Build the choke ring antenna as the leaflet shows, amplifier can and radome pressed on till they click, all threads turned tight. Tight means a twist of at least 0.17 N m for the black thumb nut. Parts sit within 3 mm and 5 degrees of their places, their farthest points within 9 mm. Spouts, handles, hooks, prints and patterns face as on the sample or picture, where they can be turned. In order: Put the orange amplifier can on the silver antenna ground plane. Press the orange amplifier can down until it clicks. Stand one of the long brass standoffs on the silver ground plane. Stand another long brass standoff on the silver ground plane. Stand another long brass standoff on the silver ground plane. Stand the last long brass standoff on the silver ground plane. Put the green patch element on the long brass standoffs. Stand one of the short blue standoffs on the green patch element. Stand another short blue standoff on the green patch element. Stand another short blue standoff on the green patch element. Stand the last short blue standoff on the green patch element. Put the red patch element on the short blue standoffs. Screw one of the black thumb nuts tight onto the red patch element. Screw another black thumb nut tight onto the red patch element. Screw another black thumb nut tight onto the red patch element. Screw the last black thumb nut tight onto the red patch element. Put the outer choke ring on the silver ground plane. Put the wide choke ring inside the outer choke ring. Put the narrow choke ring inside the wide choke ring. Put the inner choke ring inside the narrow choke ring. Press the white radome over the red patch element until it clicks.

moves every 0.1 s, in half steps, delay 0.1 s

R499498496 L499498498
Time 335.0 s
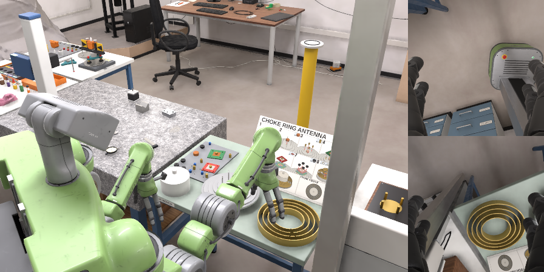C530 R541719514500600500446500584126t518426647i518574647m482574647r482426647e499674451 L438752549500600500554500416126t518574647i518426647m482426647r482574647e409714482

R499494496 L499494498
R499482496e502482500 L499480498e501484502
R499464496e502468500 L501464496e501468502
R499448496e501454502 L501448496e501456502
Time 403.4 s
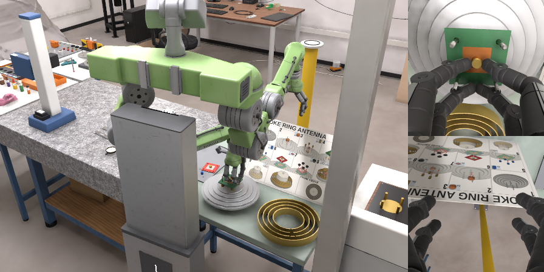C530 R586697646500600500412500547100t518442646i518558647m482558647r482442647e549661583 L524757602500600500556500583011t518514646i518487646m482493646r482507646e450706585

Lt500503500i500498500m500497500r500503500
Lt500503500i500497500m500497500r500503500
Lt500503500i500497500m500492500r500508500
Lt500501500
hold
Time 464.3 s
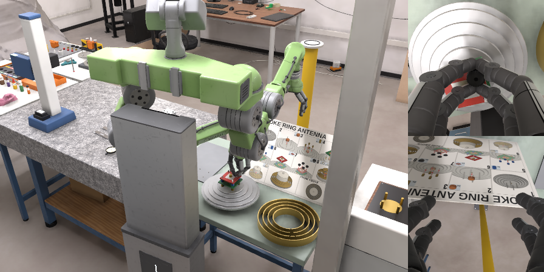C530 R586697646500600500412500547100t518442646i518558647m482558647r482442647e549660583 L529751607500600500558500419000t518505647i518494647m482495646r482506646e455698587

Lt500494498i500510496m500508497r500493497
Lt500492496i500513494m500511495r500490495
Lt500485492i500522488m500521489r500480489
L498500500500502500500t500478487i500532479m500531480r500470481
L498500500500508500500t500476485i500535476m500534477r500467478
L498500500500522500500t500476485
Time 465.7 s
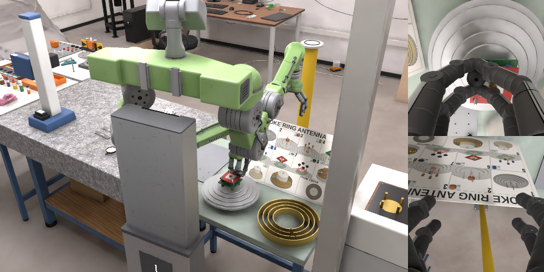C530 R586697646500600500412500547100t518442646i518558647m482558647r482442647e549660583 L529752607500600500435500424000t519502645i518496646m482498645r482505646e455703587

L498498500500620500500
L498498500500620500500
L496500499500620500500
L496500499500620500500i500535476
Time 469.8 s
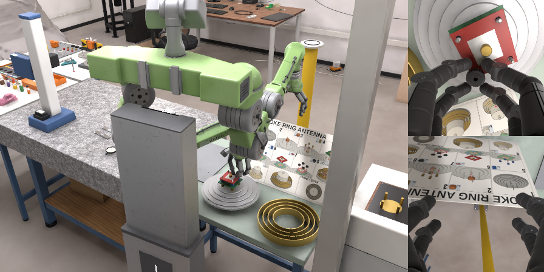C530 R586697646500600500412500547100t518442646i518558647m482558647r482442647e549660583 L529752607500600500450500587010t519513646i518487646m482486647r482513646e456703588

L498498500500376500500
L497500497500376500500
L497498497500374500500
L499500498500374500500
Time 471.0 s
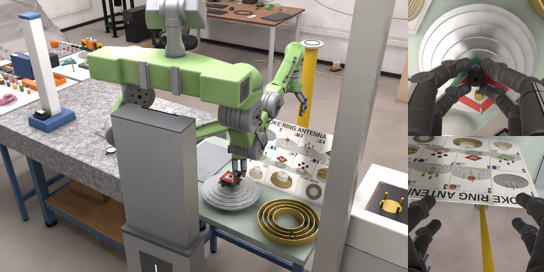C530 R586697646500600500412500547100t518442646i518558647m482558647r482442647e549660583 L529752607500600500513500401011t519514646i518487646m482486647r482513646e454691587

L498500500500384500500
L498498500500424500500
L498498500502468500500
hold
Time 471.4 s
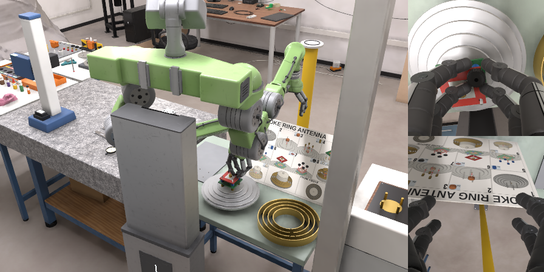C530 R586697646500600500412500547100t518442646i518558647m482558647r482442647e549660583 L529752607500600499571500430011t519514646i518487646m482486647r482513646e455689587

hold
Lm500501500
hold
Lt500496500i500504500m500504500r500496500
Re501498502 Lt500495500i500505500m500505500r500495500e500512500
Lm500505500
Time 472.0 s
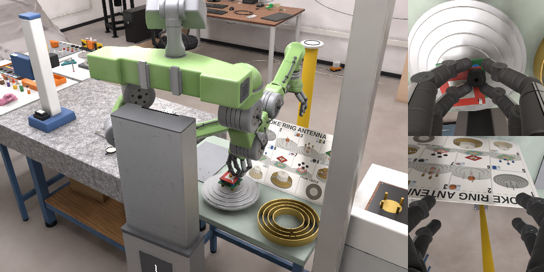C530 R586697646500600500412500547100t518442646i518558647m482558647r482442647e549660583 L529752607499600500572501430010t519513646i518487646m482487646r482513646e455689587

Lt500495500i500505500m500505500r500495500
L499498498500502498500t500495500i500505500m500505500r500495500
Lt500499499i500503499m500503499r500497499
L498498500500506500500t500491496i500513494m500514494r500486494
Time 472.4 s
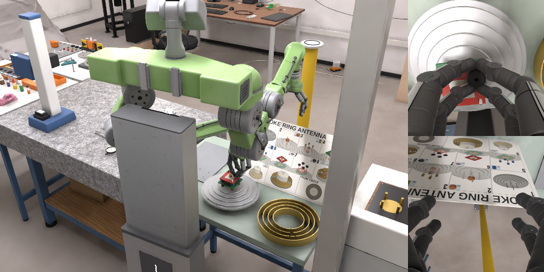C530 R586697646500600500412500547100t518442646i518558647m482558647r482442647e549660583 L529752607500600500571500430000t519507647i518493647m482493647r482508647e454691587

L498498500500512500500t500483491i500524486m500524486r500475486
L498498500500532500500t500484493i500522488m500523488r500477488
L498498500500572500500t500485492i500523487m500523487r500476487
L498498500500606500500t499484491i500525486m500525485r500475485
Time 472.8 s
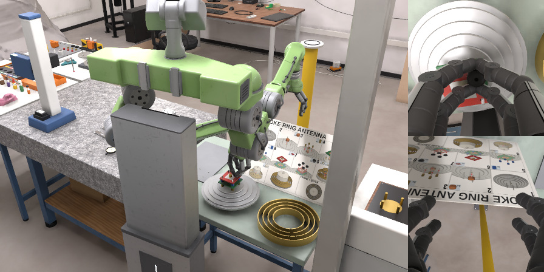C530 R586697646500600500412500547100t518442646i518558647m482558647r482442647e549660583 L529752607500600500563500423000t519505646i518494646m482495646r482506646e454691587

L498498500500620500500t499483491i500526485r500475485
L498500500500622500500t500482490i500527483m500527483r500472482
L499500498500624500500t500480488i500530480m500530480r500468479
L499498498500624500500t500479487i500531479m500532478r500467477
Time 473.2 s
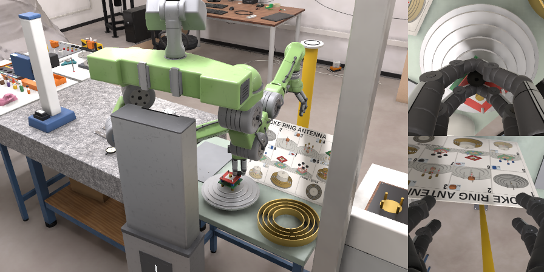C530 R586697646500600500412500547100t518442646i518558647m482558647r482442647e549660583 L529752607500600500490500401000t519503645i518496645m482497646r482505646e454694587

L498498500500624500500m500531479
L498500500500624500500
L498500500500624500500
L496498499500624500500
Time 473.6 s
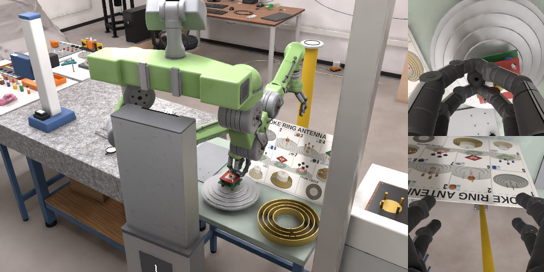C530 R586697646500600500412500547100t518442646i518558647m482558647r482442647e549660583 L529752607500600500417500444000t519503645i518496645m482497645r482506646e455697587

L496498499500622500500
L498500500500622500500
L498500500500624500500i500533478
L496500499500624500500
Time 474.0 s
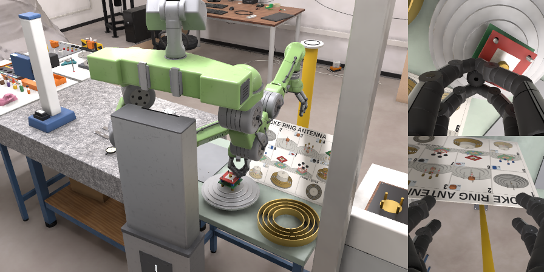C530 R586697646500600500412500547100t518442646i518558647m482558647r482442647e549660583 L529752607500600500404500527000t519503645i518494646m482497646r482506646e455701587

L496500499502624500500
L498500500502624500500
L498498500500624500500
L498498500500624500500
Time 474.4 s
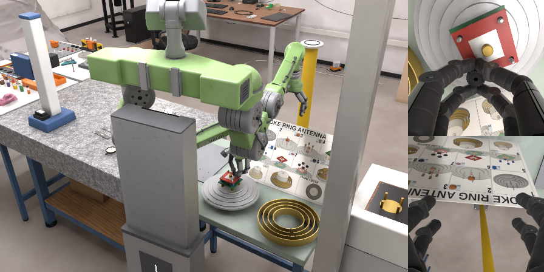C530 R586697646500600500412500547100t518442646i518558647m482558647r482442647e549660583 L529752607500600500459500591000t519503645i518494646m482497646r482506646e456704587

L498498500500624500500
L498498500500622500500
L498498500500622500500
L498500500500622500500
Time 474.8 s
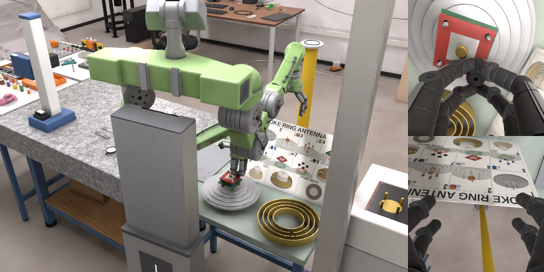C530 R586697646500600500412500547100t518442646i518558647m482558647r482442647e549660583 L529752607500600500533500594000t519503645i518494646m482497646r482506646e457707588

L498500500500624500500
L498498500500624498500
L498498500500624498500
L498498500500624500500
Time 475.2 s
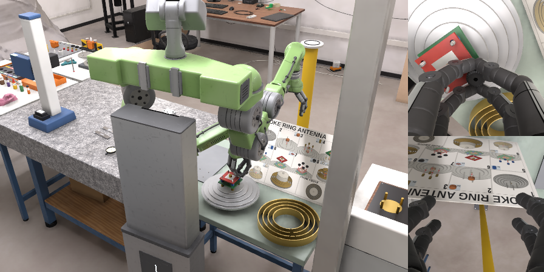C530 R586697646500600500412500547100t518442646i518558647m482558647r482442647e549660583 L529752607500600500593501536000t519503645i518494646m482497646r482506646e458711588

L498500500500624500500
L498498500500604500500
L498498500500560500500
hold
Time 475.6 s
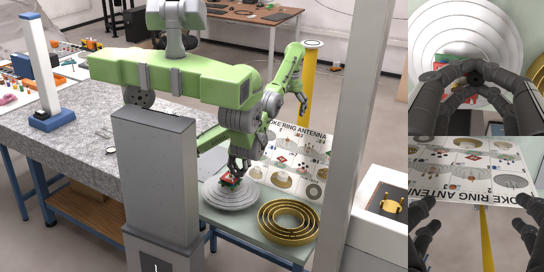C530 R586697646500600500412500547100t518442646i518558647m482558647r482442647e549660583 L529752607500600500584500446000t519503645i518494646m482497646r482506646e459714588

hold
hold
L498500500500488498500t499484490i500527483m500525484r500472483
L498500500500448500500t499496496i500511493m500508494r500488493
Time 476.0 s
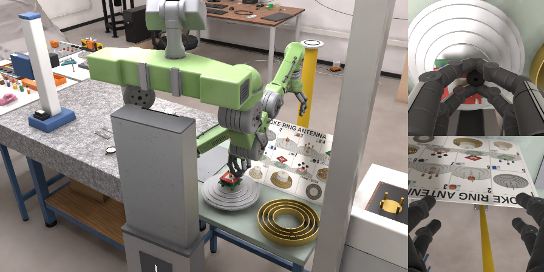C530 R586697646500600500412500547100t518442646i518558647m482558647r482442647e549660583 L529752607500600500579500438000t519503645i518494646m482497646r482506646e459714588

L498498500500404500500t499507500i500496499m500493500r500504499
L498498500500382500500t500508501i500492501m500489502r500509501
L498498500500376500500m500490502
L498498500500376500500r500509502
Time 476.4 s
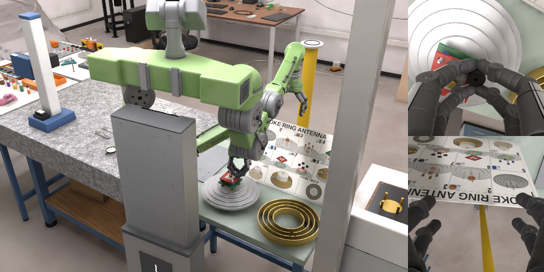C530 R586697646500600500412500547100t518442646i518558647m482558647r482442647e549660583 L529752607500600500598500479000t518508645i518493645m482494645r482504644e458712588

L499500498500376500500r500503501e496486499
L497500497500376500500
L497500497500376500500r500499500
L498498500500376500500
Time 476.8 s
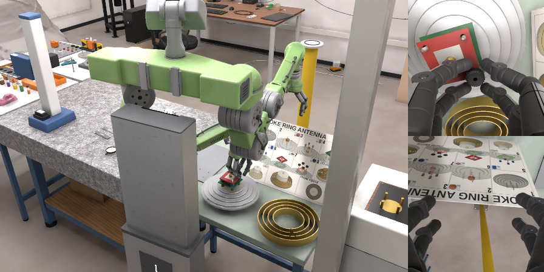C530 R586697646500600500412500547100t518442646i518558647m482558647r482442647e549660583 L529752607500600500572500570010t519513646i518487647m482486647r482514647e457708588

L498498500500374500500
L498498500500376500500e498484500
L496500499500376500500
L499500498500376500500
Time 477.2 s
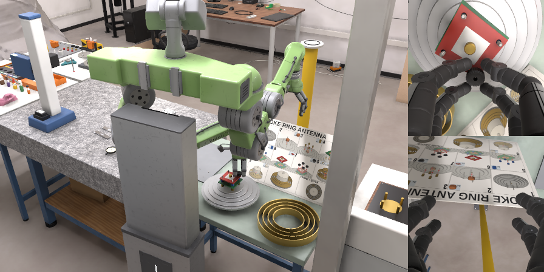C530 R586697646500600500412500547100t518442646i518558647m482558647r482442647e549660583 L529752607500600500491500600010t519513647i518487647m482486647r482513647e456704588

L499500498500376500500
L499498498500376500500
L498498500500374500500
L496498499500374500500e500484500
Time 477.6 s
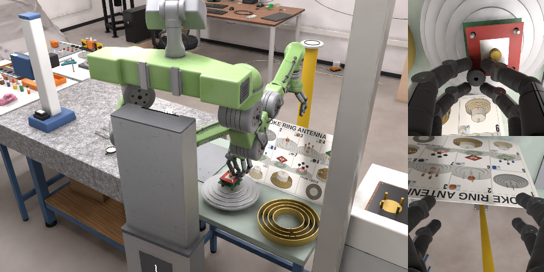C530 R586697646500600500412500547100t518442646i518558647m482558647r482442647e549660583 L529752607500600500425500566010t519513647i518487647m482486647r482513647e455700587

L496498499500376500500
L498500500500376500500
L498500500500376500500e500492500
Re501498502 L498498500500376500500e502504500
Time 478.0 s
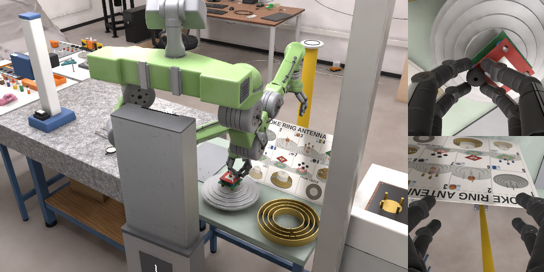C530 R586697646500600500412500547100t518442646i518558647m482558647r482442647e549659583 L529752607500600500401500484010t519513647i518487647m482486647r482513647e455696587

L497498497500374500500e500504500
Re501496502 L499498498500374498500e502504500
L499500498502376500500
L498500500500376500500
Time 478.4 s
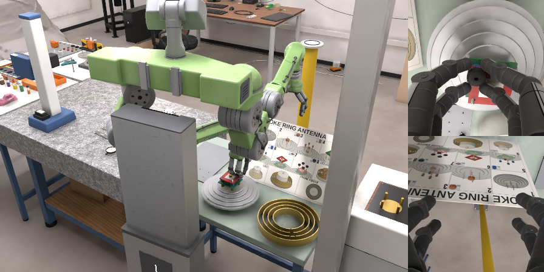C530 R586697646500600500412500547100t518442646i518558647m482558647r482442647e549659583 L529752607500600500460500409010t519513647i518487647m482486647r482513647e455696587

L498498500500376500500
L496500499500376500500
L499498498500382500500
L498498500500424500500
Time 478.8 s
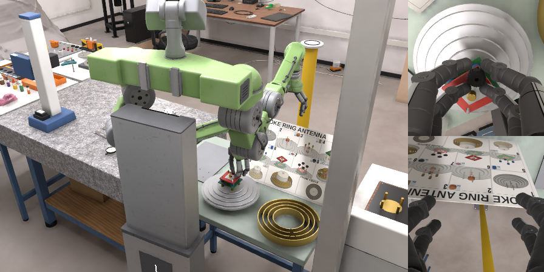C530 R586697646500600500412500547100t518442646i518558647m482558647r482442647e549659583 L529752607500600500545500410010t519513647i518487647m482486647r482513647e455692587

hold
hold
L497498497502500500500
Lm500501500
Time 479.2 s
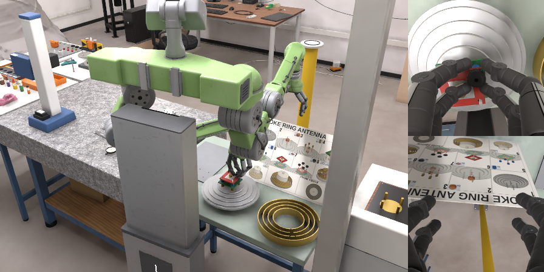C530 R586697646500600500412500547100t518442646i518558647m482558647r482442647e549659583 L529752607500600499572500430010t519513647i518487647m482486646r482513647e455690587

hold
Lt500498500i500502500m500501500r500498500
Lt500495500i500505500m500504500r500495500
Re501498502 Lm500504500e500512500
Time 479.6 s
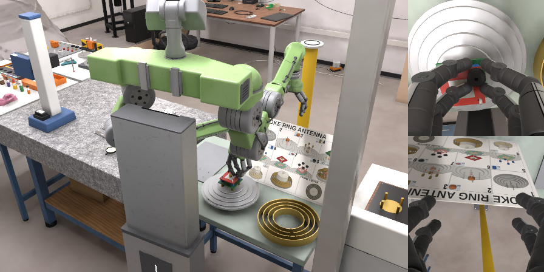C530 R586697646500600500412500547100t518442646i518558647m482558647r482442647e549659583 L529752607499600500572501430009t519513647i518487647m482487646r482513647e455690587

Lt500495500i500506500m500504500r500495500
L498500500500502498500t500495500i500506500m500505500r500495500
hold
L498500500500502500500t500497499i500505498m500503499r500495498
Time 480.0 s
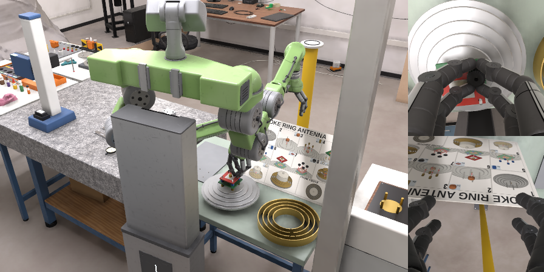C530 R586697646500600500412500547100t518442646i518558647m482558647r482442647e549659583 L529752607500600500571500430000t519507647i518493648m482492647r482507647e454692587

L498498500500508500500t500488494i500518491m500515492r500483491
L498500500500518500500t500486492i500521488m500519490r500479489
L498500500500552500500t500486493i500520489m500518491r500481490
L498498500500590500500t500485492i500523487m500520489r500478488
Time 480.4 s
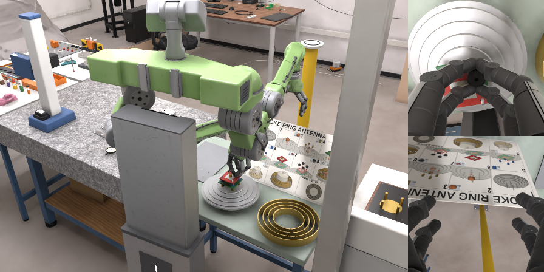C530 R586697646500600500412500547100t518442646i518558647m482558647r482442647e549659583 L529752607500600500564500423000t519505646i518495647m482494646r482505646e454692587

L498498500500616500500t500482491i500526485m500524487r500475486
L498498500500622500500t500480489i500529482m500526484r500472483
L498498500500624500500t500478487i500532479m500529482r500469480
L499498498500624500500t500476485i500535476m500532479r500466477
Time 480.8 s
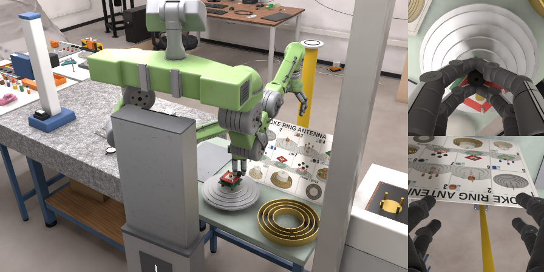C530 R586697646500600500412500547100t518442646i518558647m482558647r482442647e549659583 L529752607500600500490500401000t519504646i518495647m482495645r482505646e455695587

L499498498500624500500
L499498498500622500500m500531479
L498498500500624500500
L498498500500624500500
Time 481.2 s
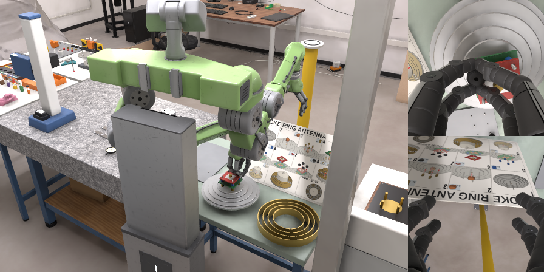C530 R586697646500600500412500547100t518442646i518558647m482558647r482442647e549659583 L529752607500600500417500444000t519504646i518495647m482496645r482505646e455698587

L498498500500624500500
L498498500500622500500
L498498500500624500500
L496498499500622500500
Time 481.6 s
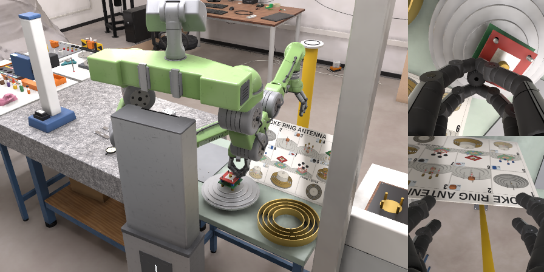C530 R586697646500600500412500547100t518442646i518558647m482558647r482442647e549659583 L529752607500600500404500527000t519504646i518495647m482496645r482505646e455702587

L496500499500624500500
L498500500500624500500
L498498500500624500500
L498498500502622500500
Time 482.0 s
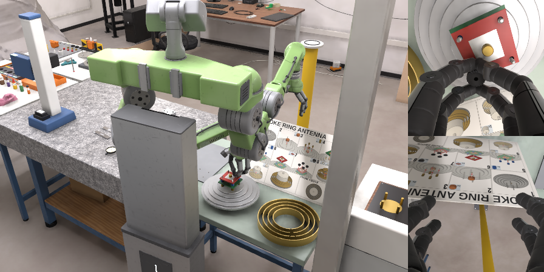C530 R586697646500600500412500547100t518442646i518558647m482558647r482442647e549659583 L529752607500600500459501591000t519504646i518494647m482495645r482505646e456705588

L498500500502624500500
L498498500500624500500
L498498500500624500500
L498498500500624500500
